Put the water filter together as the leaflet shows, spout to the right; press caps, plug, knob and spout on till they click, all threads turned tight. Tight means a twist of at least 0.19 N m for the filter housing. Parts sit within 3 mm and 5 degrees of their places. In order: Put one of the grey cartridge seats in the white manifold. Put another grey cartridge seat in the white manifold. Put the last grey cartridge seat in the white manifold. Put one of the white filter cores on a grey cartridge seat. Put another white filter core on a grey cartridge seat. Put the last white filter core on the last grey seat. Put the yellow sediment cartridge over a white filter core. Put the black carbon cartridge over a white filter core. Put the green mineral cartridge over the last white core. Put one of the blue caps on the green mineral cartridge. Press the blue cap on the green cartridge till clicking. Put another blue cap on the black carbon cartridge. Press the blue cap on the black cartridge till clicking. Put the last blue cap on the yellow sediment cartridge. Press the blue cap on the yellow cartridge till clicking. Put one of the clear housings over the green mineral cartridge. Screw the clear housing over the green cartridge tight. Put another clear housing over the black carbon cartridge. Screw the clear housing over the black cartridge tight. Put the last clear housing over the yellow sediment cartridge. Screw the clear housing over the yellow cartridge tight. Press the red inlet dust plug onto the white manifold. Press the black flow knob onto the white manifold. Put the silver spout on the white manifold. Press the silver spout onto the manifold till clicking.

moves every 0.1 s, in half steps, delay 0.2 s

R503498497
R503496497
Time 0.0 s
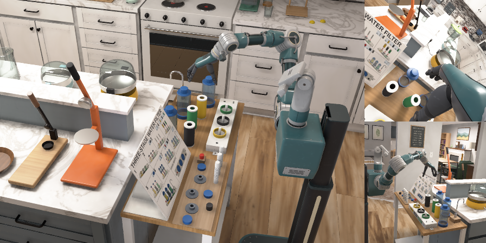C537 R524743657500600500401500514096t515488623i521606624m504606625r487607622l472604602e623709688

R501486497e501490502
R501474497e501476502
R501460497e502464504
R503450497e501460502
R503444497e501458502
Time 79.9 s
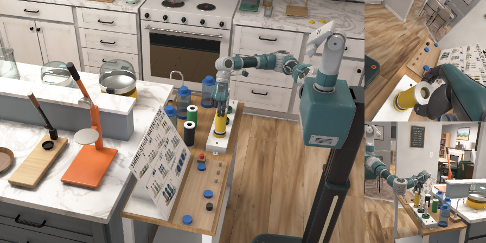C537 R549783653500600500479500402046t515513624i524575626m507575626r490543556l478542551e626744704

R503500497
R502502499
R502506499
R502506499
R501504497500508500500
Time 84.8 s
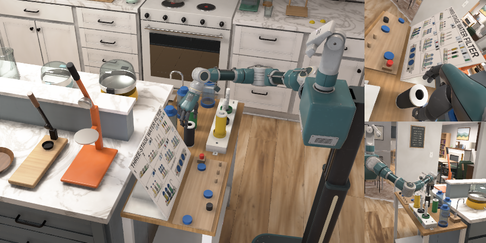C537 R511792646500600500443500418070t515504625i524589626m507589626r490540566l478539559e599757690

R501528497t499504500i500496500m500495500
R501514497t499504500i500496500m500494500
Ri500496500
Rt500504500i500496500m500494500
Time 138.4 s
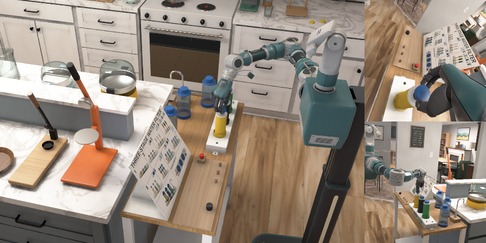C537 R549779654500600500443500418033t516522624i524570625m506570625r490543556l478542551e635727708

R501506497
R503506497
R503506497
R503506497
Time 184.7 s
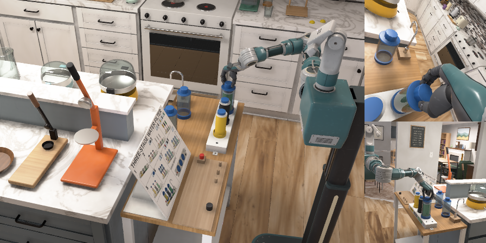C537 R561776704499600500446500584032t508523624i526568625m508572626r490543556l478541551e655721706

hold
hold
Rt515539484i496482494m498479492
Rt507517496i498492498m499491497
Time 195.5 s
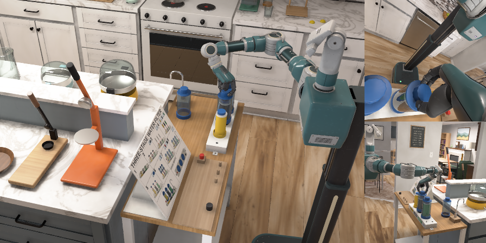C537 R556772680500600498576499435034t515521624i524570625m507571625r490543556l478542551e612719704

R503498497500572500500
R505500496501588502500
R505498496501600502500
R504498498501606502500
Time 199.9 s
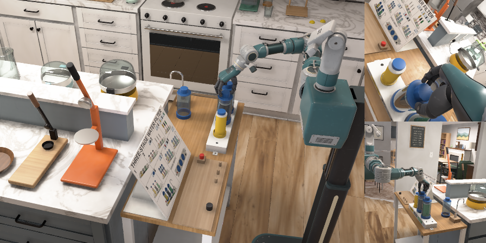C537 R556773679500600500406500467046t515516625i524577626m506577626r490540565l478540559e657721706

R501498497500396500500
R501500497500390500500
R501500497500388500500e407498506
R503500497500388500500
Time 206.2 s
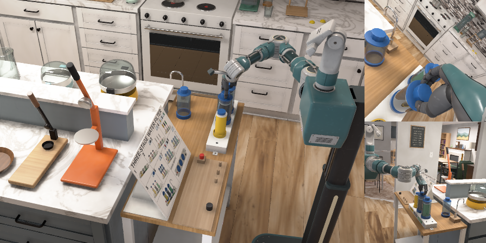C537 R555774679500600500501500600038t516519625i524572626m506573626r490543556l478542551e618724706

R505498496500404500500t500496500i500505500m500504500r500500503l500498503
R506496498501392502500t499498500r500499504l500499503
R503496497501388502500r500498507l501498506
R503498497501388502500l501500504
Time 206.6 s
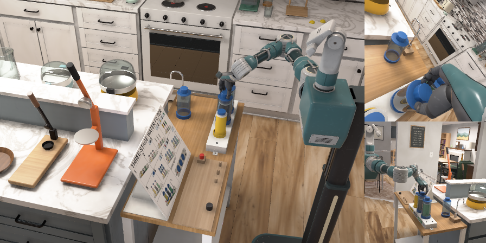C537 R555775679501600500457500590045t516516625i524576626m506576626r490543558l478541552e628723707

R503498497501392502500r500500503l500500503e607492490
R501498497499398503500r500500502l500500502
R501496497499402503500t500501500r500500502
R502496499499408503500e536500493
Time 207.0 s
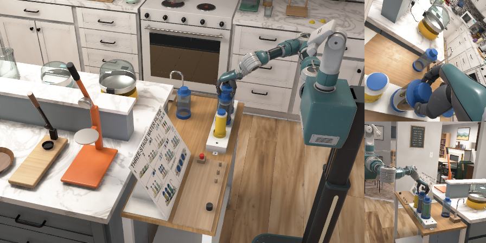C537 R556775679501600501407501537047t515516625i524577626m506578626r490541563l478540557e650721707

R502496499498410501500r500499501l500500501
R500496500498412501500r500499501
R499498498498412501500
R499500498498410501500l501499501
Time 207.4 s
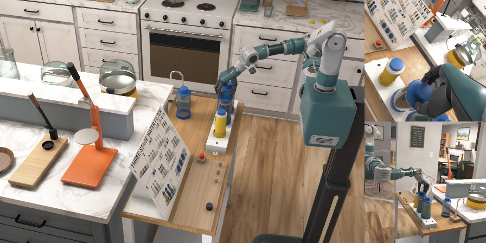C537 R556774679501600501404501474046t515517625i524577626m506578626r490540565l478540559e658721706

R501500497500402500500
R501498497500394500500
R501498497500388500500e409502507
R501498497498388501500
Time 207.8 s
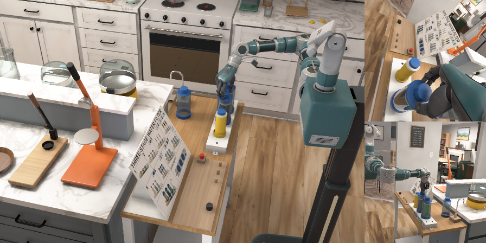C537 R556774679500600501439500421046t515517625i524577626m506578626r490540566l479539560e650722707

R501500497500390500500
R504502498502390499500
R504500498502388499500
R502500499501388497500e408488484
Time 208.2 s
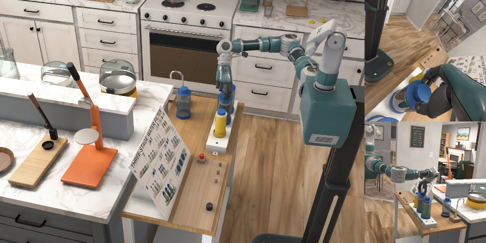C537 R556774679499600499510499401046t515517625i524577626m506578626r490540566l479539560e632723708

R501500497502390499500
R502498499504402498500
R504500498504440498500
R502500499502476499500
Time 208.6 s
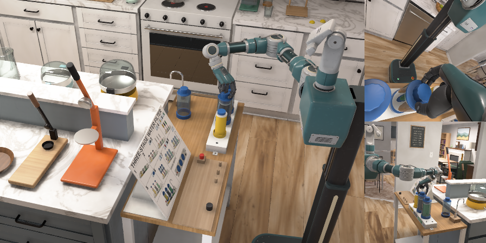C537 R556774679499600498576500435046t515517625i524577626m506578626r490540566l479539560e615722705

hold
R504500498502500499500
hold
Rt500501500i500498500m501498500
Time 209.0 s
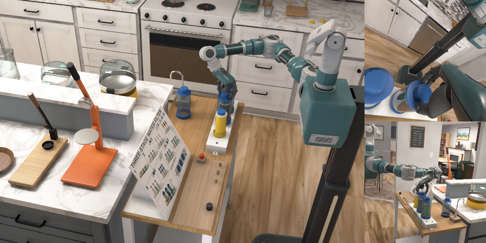C537 R556774680500600499587499450046t515517625i524577626m506578626r490540566l479539560e610722703

R501498497t500505500i500494500m501494500
R501498497500502500500
R501498497500504500500t500505500i500494500m500494500
R503498497500506500500t500499500i500494500m500499500
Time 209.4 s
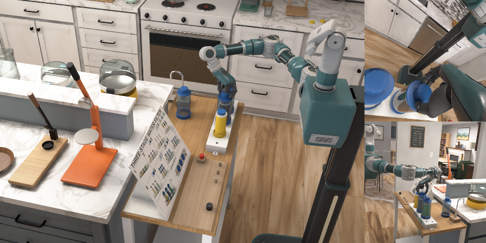C537 R556774680500600499586499450040t515519625i524574626m507574626r490540566l479539560e610722703

R503498497501508502500t500502499i500498499m500498499
R501498497501510502500t501511498i499495499m499494498r500501499l500500499
R501500497500540500500t502520496i499492498m499491497r500500497l500500497e521496508
R503498497500582500500t502524494i498490497m499489496l501500497
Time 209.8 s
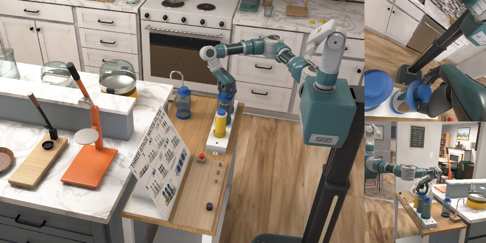C537 R556774679500600500584500445036t515520624i524570625m507572626r490540566l479539560e611722703

R503498497500610500500t502522494i498489497r500500497
R503498497501618502500t502522494m500489496r500500497l501501497
R503498497501620502500r500500497
R503496497501620502500r500500497l500500498
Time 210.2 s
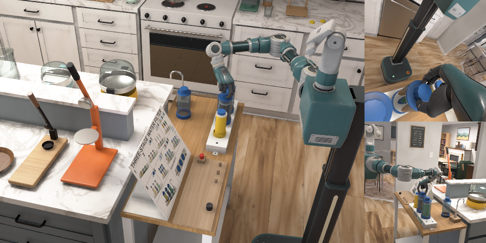C537 R556775679500600500542500409034t515522624i524570625m506571625r490540563l479539557e619722706

R503496497498620501500r500500497l500500498
R501498497499618503500
R501496497501612502500
R501496497501604502500r499501498l500501498e577498492
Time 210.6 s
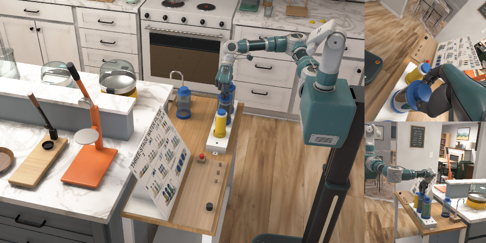C537 R556775679501600500462500408034t515522624i524570625m506571625r491540559l479540553e639722708

R500496496501596502500
R501496497501592502500
R503498497501588502500i499488498r500502499l500501499
R503498497501586502500e511502500
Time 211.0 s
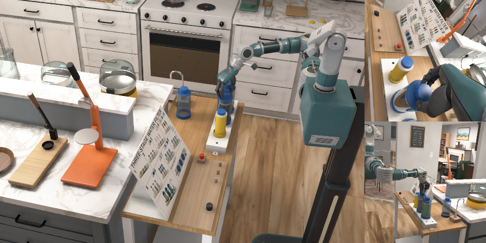C537 R556775679500600500411500455034t515522624i524570625m506571625r490541557l479541551e655721706

R502498495500586500500
R501498497500588500500
R501500497502596499500
R501500497502606499500
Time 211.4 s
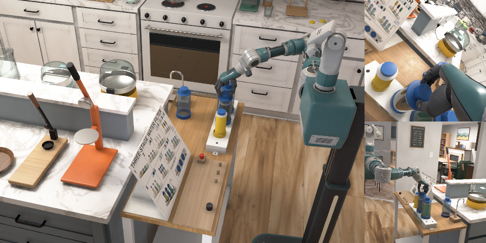C537 R556775679500600500401500513034t514522624i525570626m506572625r490542556l478542551e657721706

R501500497501614497500e392508512
R501500497499618498500
R501500497501620497500
R501500497501620497500e372502486
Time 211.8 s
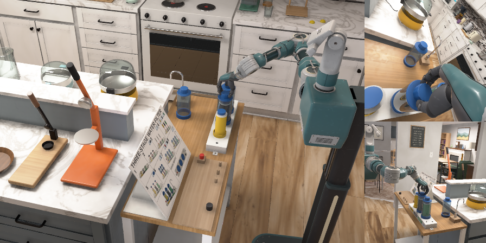C537 R555775679500600500435500576034t515522624i525570626m506572625r490542556l478542551e643722708

R501498497501592497500
R503498497503548497500
R505498496501514497500t505522495i498488497m500488497r500501500
hold
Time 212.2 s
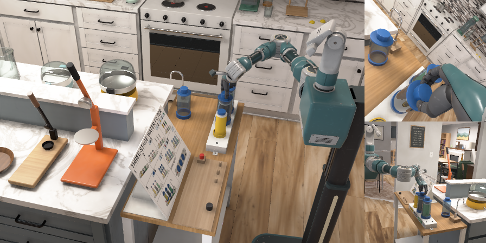C537 R555775679499600500499500600034t513522624i524570626m506571625r490542556l478542551e620723706

R503498497
Rt503516497i498492498m499492498
Rt500505499i499498499m500498499
Rt499500500i500501500m500501500
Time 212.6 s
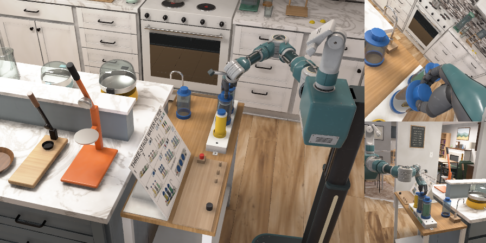C537 R555775679500600500501500600034t515521624i524570626m507571626r490543556l478542551e618723705

Rt499499500m500501500
R503500497500490500500t500498500i500501500m500502500
R501500497500454500500t500497500i500502500m500502500
R503500497500416500500t500495500i500507500m500505500r500499502l500499501
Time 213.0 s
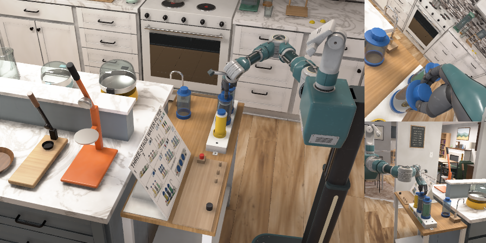C537 R555775679500600500501500600038t515520625i524572626m506573626r490543556l478542551e618723705

R506498498500394500500t500497500i500506500r500498503l500499503
R506496498500388500500i499503500m500502500r500497504l501498506
R503496497501388502500r500499506
R503496497499390503500i500499500l500499502
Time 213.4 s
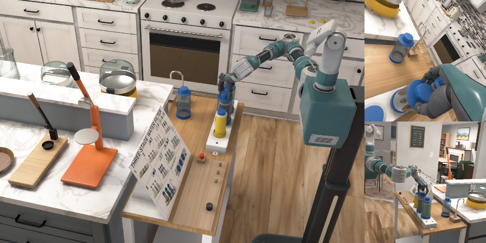C537 R555775679501600500447500585047t515516625i524579626m506578626r490541558l478541553e631723708

R503496497499398503500m500499499r500499503l500500502
R502496499499404503500r500500502e572496490
R501496497499408503500r500500502
R500496500499412503500t500501500l500500502
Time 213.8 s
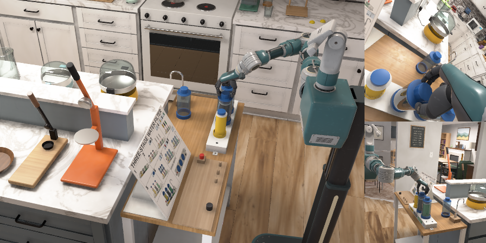C537 R556775679501600501404501528047t515516624i524578626m506577625r490540564l478539557e652721707

R500498500499414503500r500500501
R500498500498414501500
R501498497500412500500
R501498497500406500500
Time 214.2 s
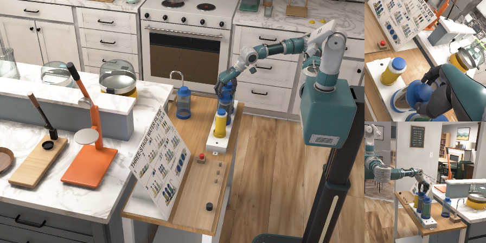C537 R556775679500600500405500468046t515516624i524578626m506577625r490540566l478539559e658721706

R501498497500398500500l501500500
R501498497500392500500
R501500497500390500500
R501500497500388500500
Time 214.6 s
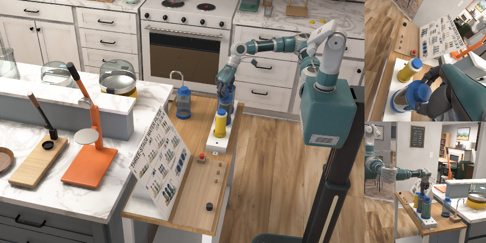C537 R556775679500600500445500416046t515517624i524578626m506577625r490540566l479539559e649722707

R504500498499388498500
R504500498501388497500
R502500499502390499500
R502500499502390499500
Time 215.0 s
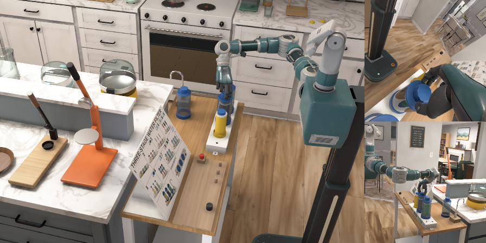C537 R556775679499600499519499402046t515517624i524578626m506577625r490540566l479539559e630724708

R504500498502390499500e422476482
R502500499502416499500
R502498499504456498500
hold
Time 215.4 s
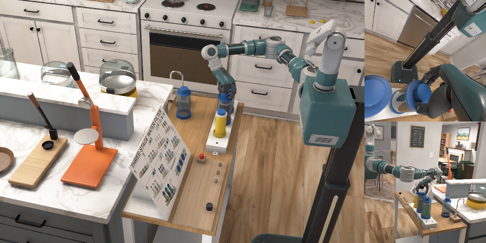C537 R556775679500600498581499441046t515517624i524578626m506577625r490540566l479539559e613724704

hold
hold
Rt500503500i500495499m500497500
R501498497501502502500t500505500i500493499m500495500
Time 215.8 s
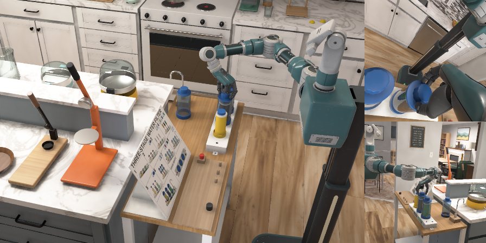C537 R556775680500600499586499450046t515517624i524578626m506577625r490540566l479539559e610722703

R501498497501504502500t500505500
R504498498500506500500t500505500i500495500m500496500
R503498497500508500500t500501500i499500500m500499500
R503498497500518500500t501509498i499497499m500497499r500500499l500500499
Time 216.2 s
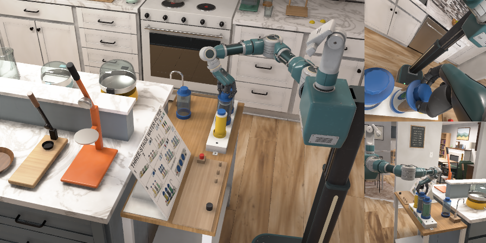C537 R556775680500600499585500448037t515520625i524572625m506573625r490540566l479539559e610722703

R503498497500552500500t502518496i499494499m500493498r500500497l500500497
R503500497500592500500t503523494i499490498m500491497
R503498497500614500500r500500497l501500497
R505498496501620502500i498489498m499490497r500500497l501501498
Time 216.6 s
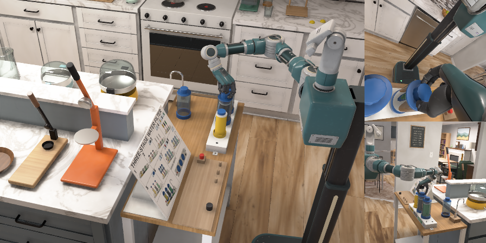C537 R555775679500600500571499429035t514522624i524571625m506572625r490540564l479539557e612722704

R505498496501620502500l501501498
R503498497501620502500r500500497l500500498
R502498495500620500500t504522494l500500498
R502498495501620502500r500501497l500500498
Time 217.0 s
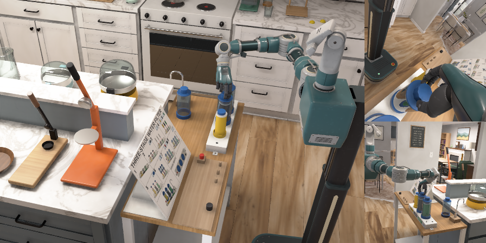C537 R556775679500600500497500400034t514522624i523571625m506571625r491540561l479540555e630723708

R503498497499612503500e593494492
R503498497499602503500
R502498495501594502500r499501499l500501499
R502498495503590501500
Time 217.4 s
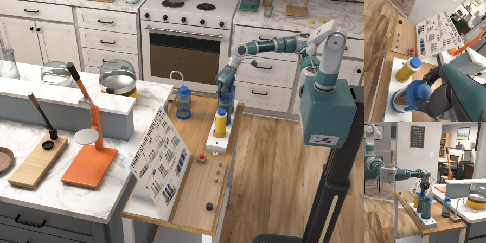C537 R556775679500600500427500432034t514522624i523571625m506571625r491541558l479540552e650721707

R502498495503588501500
R502498495500586500500t504521495r500501499l500501499
R502498495500588500500
R500500496500590500500
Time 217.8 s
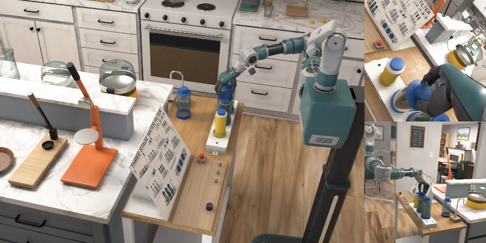C537 R556776679500600500401500487034t514522624i523571625m506572625r490542557l479541552e658720706

R500500496503600501500
R500500496502608499500
R501500497502616499500
R501500497502618499500
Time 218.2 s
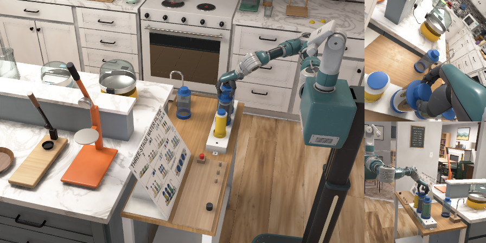C537 R556776679500600500413500550034t514522624i523571626m506572625r490542556l478542551e652721707

R501500497502620499500e368500492
R501500497501616497500
R501498497503580497500
hold
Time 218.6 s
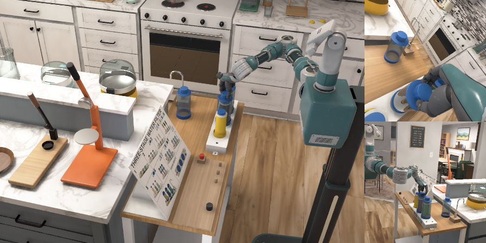C537 R555776679499600499476500597034t515522624i523571626m506571625r490542556l478542551e628725707

hold
R503498497500500500500
hold
Rt501512498i499493499m500495499
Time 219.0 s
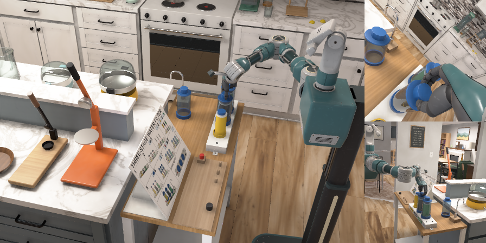C537 R555776679500600500501500600034t515522624i523571626m506571625r490542556l478542551e618724705

Rt500501500i500499500m500499500
R501500497500502500500t500499500i500501500m500501500
Rt500499500i500501500m500501500
R501500497500482500500t500498500i500502500m500502500
R503498497500440500500t500498500i500503500m500503500
R503498497500406500500t500496500i500504500m500505500r500498502l500499501
R506498498500392500500r500498506l501498505
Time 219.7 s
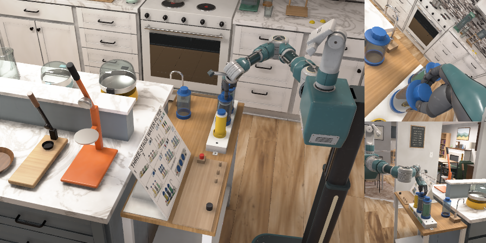C537 R555776679501600500498500600039t515520625i524573626m506574625r490542556l478542551e618724706

R506498498501388502500m501501500l500499504
R503496497499388503500l501498504
R502496495499392503500r500500502l501498503e610492491
R501496497499400503500r500500502l501499503
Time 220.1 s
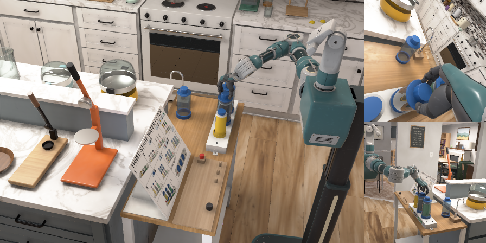C537 R556776679501600500435501576046t515516625i524577626m506578625r490540561l479540555e639722708

R501498497499404503500r500500502l500500502
R502496499499410503500t500501500r500500502
R502496499499414503500r500500502l500500502e518502496
R500496500499414503500
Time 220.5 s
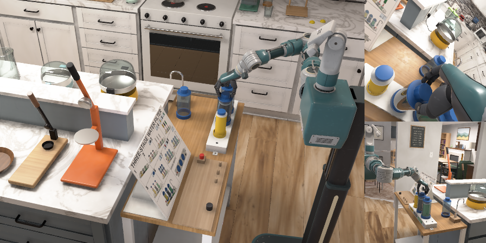C537 R556776679501600501401501515046t515516625i524577626m507577625r490540564l479539558e656721706

R499498498498412501500l500500501
R501500497500412500500
R501500497500404500500
R501498497500396500500
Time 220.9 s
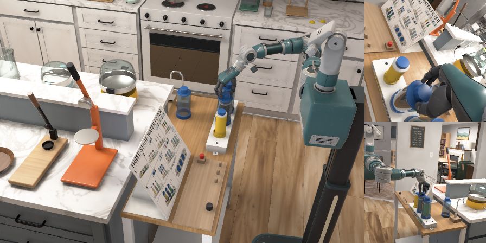C537 R556775679500600500410500456046t515517625i524577626m507577625r490540566l479539560e656721706

R501498497500390500500e414504507
R501500497500388500500
R501500497500388500500
R504500498499390498500
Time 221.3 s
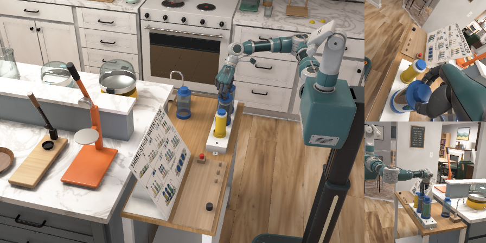C537 R556775679500600500459500409046t515517625i524577626m507577625r490540566l479539560e643722708

R504500498502390499500e401496489
R504500498502388499500
R502498499502388499500
R502500499502394499500e426498480
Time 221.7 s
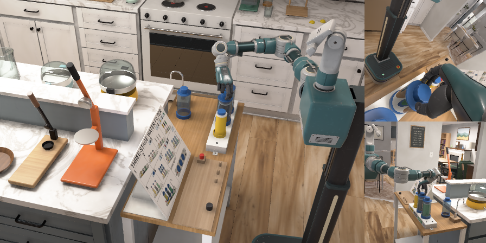C537 R556776679499600499542499409046t515517625i524577626m507577625r490540566l479539560e620723706

R502500499504428498500
R502498499504468498500
hold
hold
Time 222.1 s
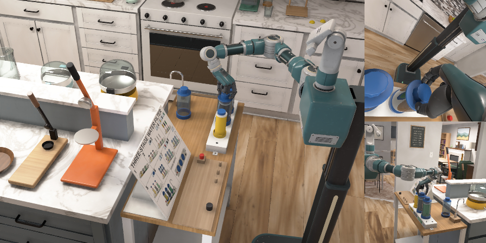C537 R555776679500600498585499447046t515517625i524577626m507577625r490540566l479539560e610722703

hold
Rt500505500i500494500m500495500
hold
R503500497500504500500t500505500i500494500m500495500
